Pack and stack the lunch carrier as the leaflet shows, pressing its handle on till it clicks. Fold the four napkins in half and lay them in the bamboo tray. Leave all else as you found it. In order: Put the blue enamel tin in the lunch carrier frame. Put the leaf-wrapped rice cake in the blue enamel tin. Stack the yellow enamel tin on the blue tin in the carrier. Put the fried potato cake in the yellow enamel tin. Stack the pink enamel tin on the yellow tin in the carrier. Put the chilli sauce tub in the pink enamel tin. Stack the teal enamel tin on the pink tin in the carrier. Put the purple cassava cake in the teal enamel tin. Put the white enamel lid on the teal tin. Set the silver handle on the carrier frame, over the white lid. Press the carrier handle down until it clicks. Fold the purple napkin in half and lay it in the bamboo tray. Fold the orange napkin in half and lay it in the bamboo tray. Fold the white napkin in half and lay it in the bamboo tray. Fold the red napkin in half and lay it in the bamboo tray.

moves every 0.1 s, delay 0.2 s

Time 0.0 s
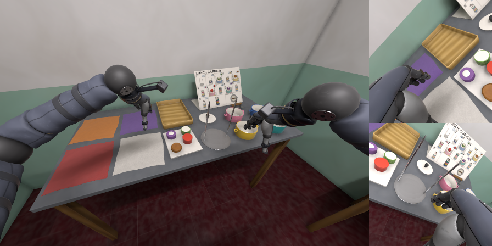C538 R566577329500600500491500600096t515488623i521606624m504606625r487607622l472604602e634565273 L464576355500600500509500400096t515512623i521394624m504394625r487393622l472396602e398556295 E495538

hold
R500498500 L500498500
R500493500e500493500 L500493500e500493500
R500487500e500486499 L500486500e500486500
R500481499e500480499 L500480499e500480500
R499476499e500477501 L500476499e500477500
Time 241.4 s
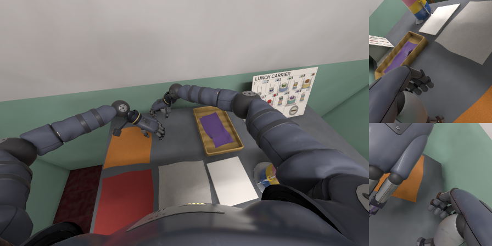C554 R466646366499600500401499515053t515513625i521581625m504581626r488582622l472583609e556577324 L461646331503600500401503515054t515488624i521419626m504419625r488418622l473416610e389579280 E491554

L496501500
R500501500 L499500500
hold
L500500500500501500500
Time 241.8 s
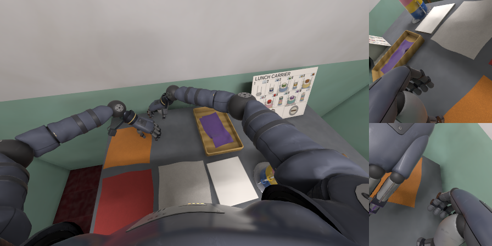C554 R463647365498600501401498517053t515513625i521581625m504581626r488582622l472583609e553578323 L457647331502600500401502516054t515488624i521419626m504419625r488418622l473416610e387578278 E491554

hold
hold
R504499500
R508498501501499499500
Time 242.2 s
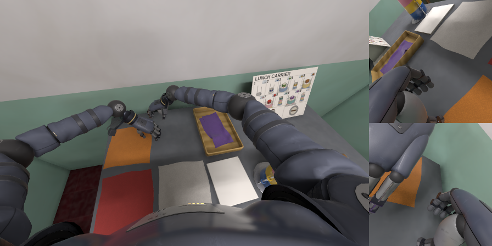C554 R463647365498600501401498517053t515513625i521581625m504581626r488582622l472583609e553578323 L457647331502600499402502517054t515488624i521419626m504419625r488418622l473416610e387578278 E491554

R515497503502498499500
R521496503502497499500
R530494505503496498500
R536493506504496497500e530491502
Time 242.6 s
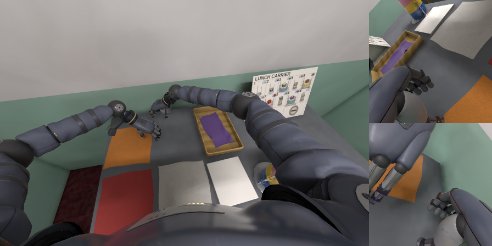C554 R468646366499600503401499515053t515513625i521581625m504581626r488582622l472583609e556578323 L457647331502600499402502517054t515488624i521419626m504419625r488418622l473416610e387578278 E491554

R540492507504495497500e533489500
R541493507505494497500e533491498
R541493507505495497500e532493496
R542493506504495497500e532493494
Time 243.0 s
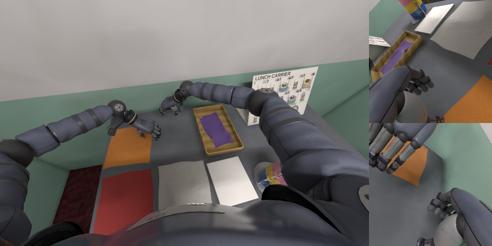C554 R484643369503600509400502508053t515513625i521581625m504581626r488582622l472583609e569574324 L457646331502600499402502517054t515488624i521419626m504419625r488418622l473416610e387578278 E491554

R542492507504495497500e530493493
R541494507505495497500e529494492
R538496506505494497500e526494492
R535498506504494498500
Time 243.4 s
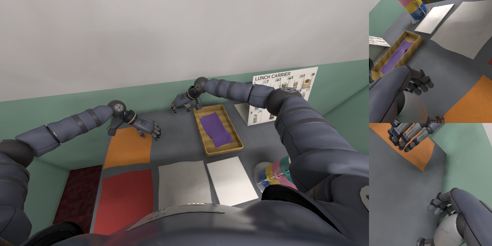C554 R502640373506598517400506500053t515513625i521581625m504581626r488582622l472583609e583572322 L457647331502600499402502517054t515488624i521419626m504419625r488418622l473416610e387578278 E491554

R533500507504495498500
R532502506504495498500
R531502506505495498500
R531503506505495497500
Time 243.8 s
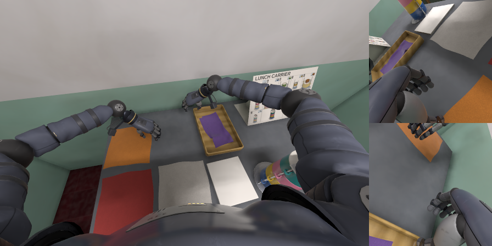C554 R517639376507597524401509493053t515513625i521581625m504581626r488582622l472583609e593570318 L457646331502600499402502517054t515488624i521419626m504419625r488418622l473416610e387578278 E491554

R531503507505495497500
R531504507504495498500
R527507505504496499500e511501493
R522509504503497499500e508500495
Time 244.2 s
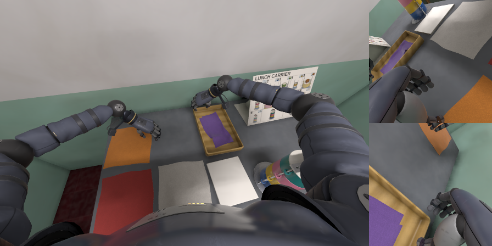C554 R531640379508594532402514486053t515513625i521581625m504581626r488582622l472583609e600570314 L457646331502600500402502517054t515488624i521419626m504419625r488418622l473416610e387578278 E491554

R516511503502498499500
R510513502501499499500
R507514502
R505515501
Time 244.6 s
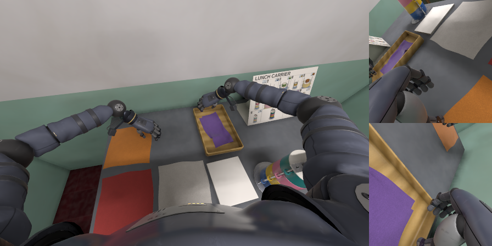C554 R540645381508593536403516482053t515513625i521581625m504581626r488582622l472583609e604572311 L457646331502600499402502517054t515488624i521419626m504419625r488418622l473416610e387578278 E491554

R504515501
R504515501
R503512501
R503509500
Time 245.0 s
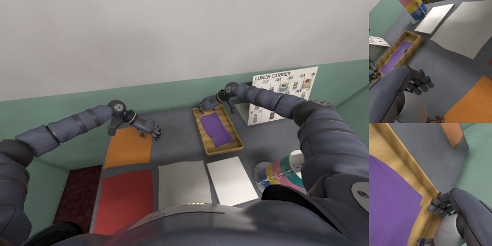C554 R542651381509593536403516482053t515513625i521581625m504581626r488582622l472583609e603575311 L457646331502600500402502517054t515488624i521419626m504419625r488418622l473416610e387578278 E491554

hold
hold
hold
R500503501
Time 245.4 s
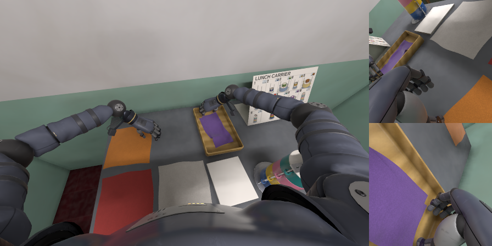C554 R543654381509593536403516482053t515513625i521581625m504581626r488582622l472583609e602577310 L457646331502600500402502517054t515488624i521419626m504419625r488418622l473416610e387578278 E491554

R499506501
R499507500
R499506500
R500504500
R500503500
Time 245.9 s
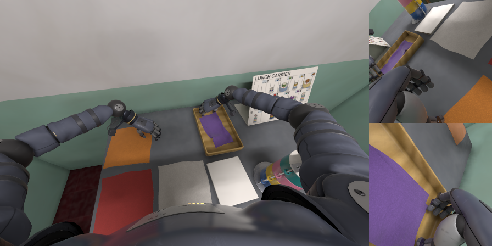C554 R543656382509593536403516482053t515513625i521581625m504581626r488582622l472583609e601578310 L457646331502600499402502517054t515488624i521419626m504419625r488418622l473416610e387578278 E491554

R500503500
R500502500
R501503500
hold
